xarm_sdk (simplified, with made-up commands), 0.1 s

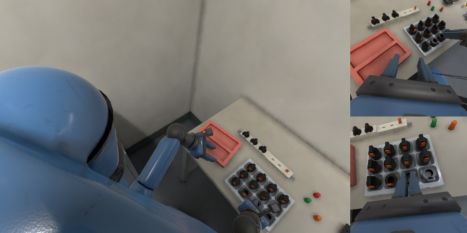R 388 -148 830, 67 -19 -72, -27 -96 0, 11. L 438 108 897, 39 -62 -68, -85 -53 0, 49. Base. Camera 88 46 1603, 47 37 -80, 62 -78 0
right.set_servo_cartesian([388.2, -148.0, 830.4, -179.9, -43.8, -15.8])
right.set_gripper_position(99)
left.set_servo_cartesian([438.0, 107.9, 897.1, 179.9, -47.2, -57.7])
left.set_gripper_position(447)
base.move(0.0, 0.0, 0.0)

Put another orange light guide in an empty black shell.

right.set_servo_cartesian([388.3, -148.2, 824.6, -179.9, -43.8, -15.7])
right.set_gripper_position(75)
left.set_servo_cartesian([438.2, 108.0, 897.0, 179.9, -47.3, -57.7])
base.move(0.0, -0.1, 0.0)
